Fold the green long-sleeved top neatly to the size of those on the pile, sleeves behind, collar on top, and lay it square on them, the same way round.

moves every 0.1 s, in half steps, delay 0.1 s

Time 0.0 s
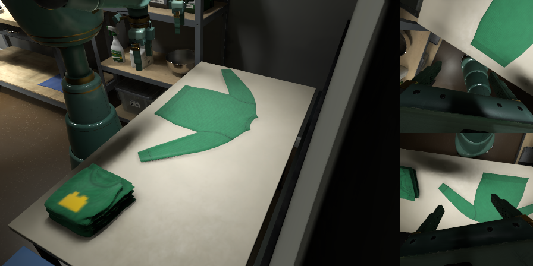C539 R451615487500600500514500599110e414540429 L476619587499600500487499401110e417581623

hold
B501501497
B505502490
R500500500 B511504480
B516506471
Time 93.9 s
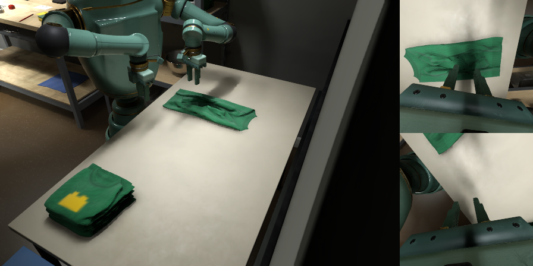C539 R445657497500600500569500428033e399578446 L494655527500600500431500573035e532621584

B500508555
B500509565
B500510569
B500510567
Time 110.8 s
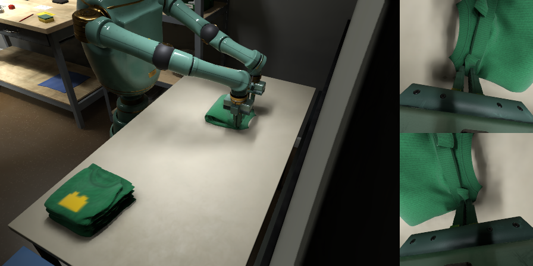C539 R541686490505600507589499454003e469608488 L556686523496600492411500546014e513623583

R507498495499500497505 L506500497498500499503
R509498496 L510498494497500496500
R513498493498500495500 L513496493498500495500
R517498493497500494500 L515494492497500494500
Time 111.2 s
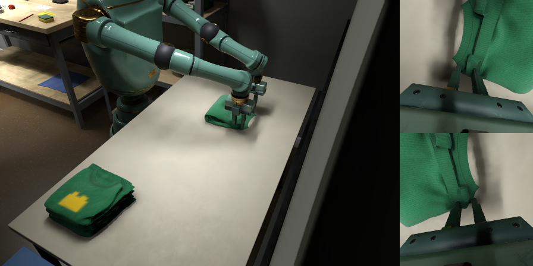C539 R543686489506600507589497454025e470609491 L558686522498600491411502545025e512621582

R516496491497502494505 L515494492497500494505
R514494494497502494500 L516494495497500494500
R513490493497500494500 L513492493497500494500
R510486494497500494500 L510488494497500494500
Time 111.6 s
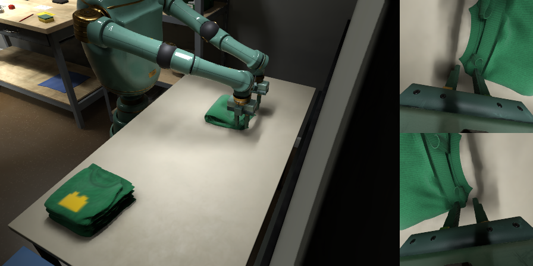C539 R546686488511599504588493453030e471610495 L561685521502599489411507545030e512619580

R506482497497502494503 L507482495498498492503
R504476497497502494500 L505476498498498492500
R504470497495500493500 L504470500497500494500
R504468497496500491500 L504468500497500494500
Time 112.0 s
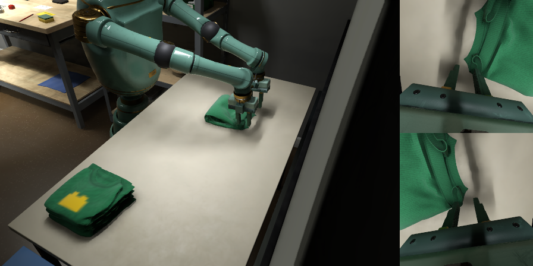C539 R548682487515599502587488453033e470607489 L563682520507599487411512544033e513620582

R501466498498500492503 L502468501497500494504
R493468501499500497500 L495470502
R486468504501500503503 L489470508499500502500
R479468509502500505500 L479468514502500505500
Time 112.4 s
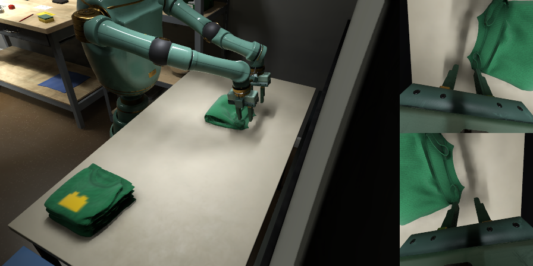C539 R548676486520598499587482454036e468601482 L563676520511598485412517544037e515622587

R468468513503500506500 L472468519503500506505
R459468517 L464470521
R457470518503498504505 L461472527503500504500
R456476519504498505500 L458476528502500505500
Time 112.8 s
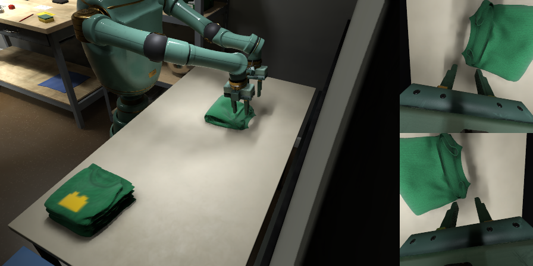C539 R542669489517599501587486453039e465594475 L558669523508599486411514544042e517625592

R455482521503500506503 L459480526503500506505
R453486520503500506500 L456486527505500507500
R451488519503500506503 L455490526504502509503e506506531
R450490521502500508500 L454492527502502508500
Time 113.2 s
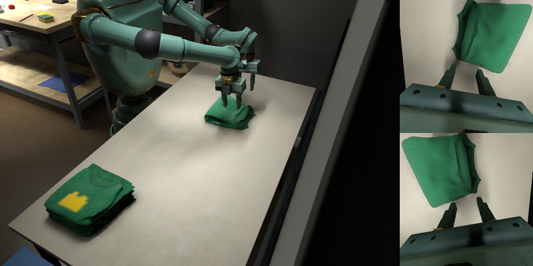C539 R533665493513599503588489454047e460589469 L550665529505599488411510545047e517629599

R448492525502498508503 L451492528502500508503
R445494527505498507500 L447494531504500509500
R443494526505500507503 L443494531504500509503
R440496527503500506500 L440496532505500507500
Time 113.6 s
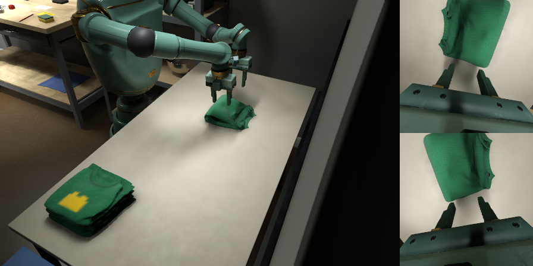C539 R522663498509599505589494454053e456586464 L540663535500599490411505545053e519631606

R443496526503500506500 L445498532505502507500
R461496518502500505500 L464500521
hold
L497500501501500503500
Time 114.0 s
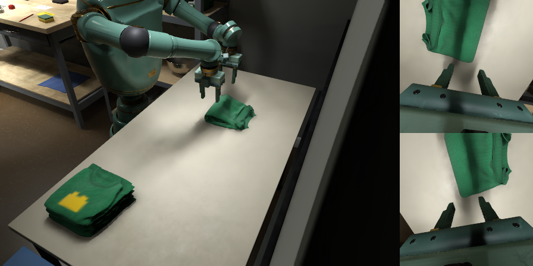C539 R512663503505600507589499454056e452584460 L530663541497600492411501546056e521630613

hold
R499502502 L498500499
R498506504501500498500 L496506498498500499500
R500512504500500496497 L495512497496500498497
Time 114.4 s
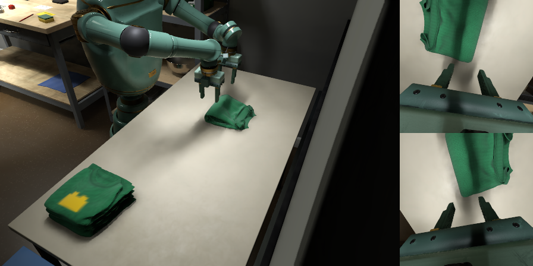C539 R511663503504600507589499454056e453584460 L529663541496600493411500546056e521630613

R500518504498500495500 L496518495496498495500
R499522506497500494500 L494522494495498493500e479530500
R496526507498500492500 L492526494495500493500e478534499
R496528507500500491497e501510498 L492528494495500493500e477534501
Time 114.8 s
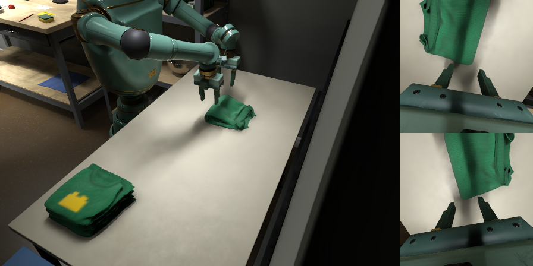C539 R511666504508600506589496454053e453586460 L529666540499599490411504545056e518634613

R497528505500500491500e502508501 L494528494495498493497
R501526507498500492500e502514501 L495526493494498494496
R498526508498502492500e502518501 L494526494494500494500
R499524506498502492500 L492524494495500493500
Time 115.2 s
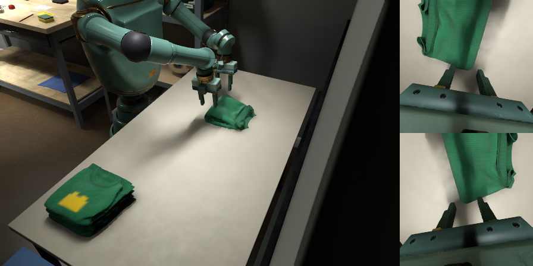C539 R511672505514599505588490454050e453588460 L527672539503599486411509544049e513641614

R497520505499500493500 L494520494495500493500
R497516505500500496497 L495516497496500495500
R498508504499500497497 L498508499
L500502500
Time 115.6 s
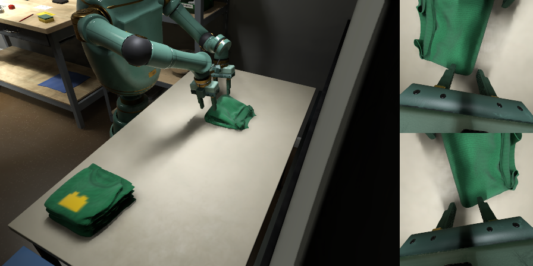C539 R511677506518598504587486453049e453591460 L526677537507598482411515544049e510645615

R500500500
hold
hold
hold
R500504500 L499504502
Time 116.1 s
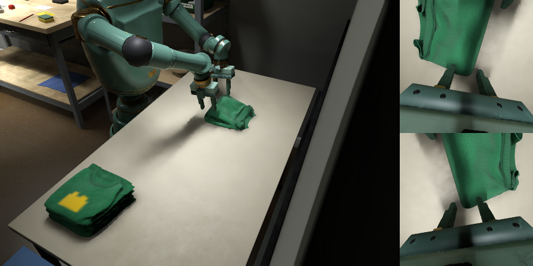C539 R511678506519598504587485453047e453592460 L526677537507598482411515544049e510645615

R500508500 L499510502
R500514500 L499516502
R500516500 L499518502501500498500
R498518499 L499520502
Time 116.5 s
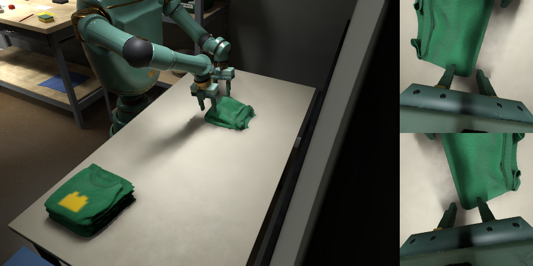C539 R511680506519598504587485453047e453593461 L526680538507598482411515544049e509646616

R499520497 L499520502
R501520498 L500520500
R501518498 L500518500
R500514500 L499516502
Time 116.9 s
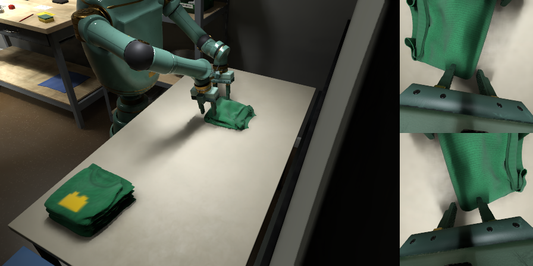C539 R511684506519598504587485453047e454596461 L526684538508598482411515543049e508648616

R500512500499502497500 L499514502
hold
hold
hold
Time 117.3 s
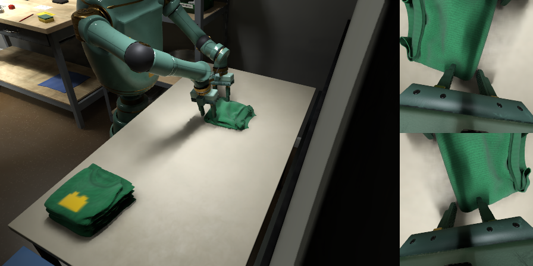C539 R511686506520598503587484453047e454597461 L526686538508598482411515544049e507648616

R500500500
R500504500 L499504502
R500506500 L499506502
R500506500
R500506500 L500504500
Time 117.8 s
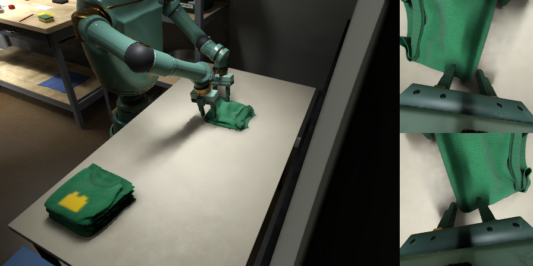C539 R512687506520598503587484453047e454598462 L526687538508598482411515544049e506649617

L500504500
R498504499 L500506500
R498504499
L499504502
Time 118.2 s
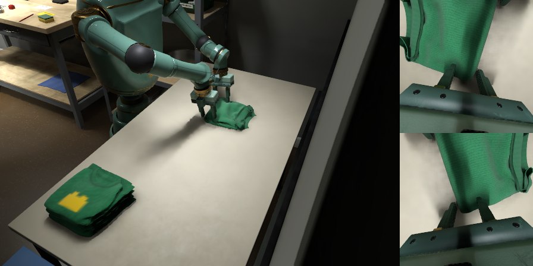C539 R511688506520598503587484453047e454598462 L526688538508598482411515543049e506649617

R500504500 L499504502
R499504502 L500506500
R499504502
R500504500
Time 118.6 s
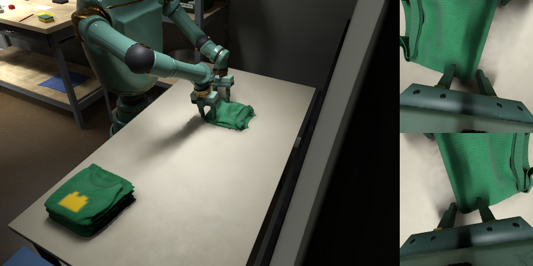C539 R511688506520598503587484453047e454599462 L526688538508598482411516543049e506649617

hold
L499504502
hold
hold
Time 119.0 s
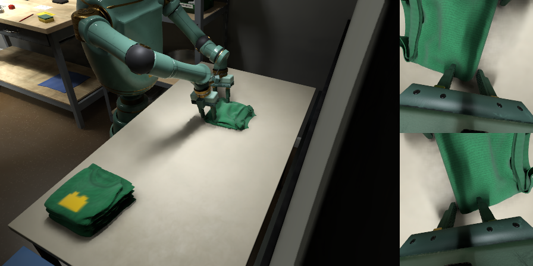C539 R512689506520598503587484453047e454599462 L526689538508598482411516543049e506649617

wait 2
R498504499
L499506502
R500506500501500503500
L499506502
R499506502 L500506500
